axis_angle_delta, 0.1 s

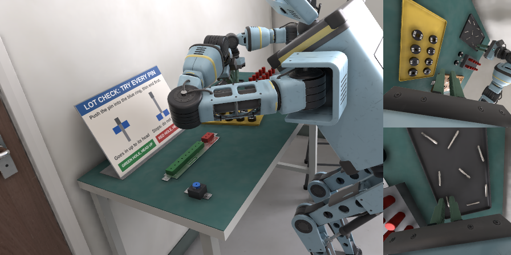R 613 -327 27, 0 0 -100, 100 -4 1, 13. L 439 36 175, 16 -60 -78, 20 -75 62, 12. Base. Camera -161 1093 575, 56 -71 -44, -82 -55 -16

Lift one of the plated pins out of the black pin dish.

right position: 0.0 0.1 -0.9
left position: 0.0 0.0 0.0
base: 0.0 0.0 0.0
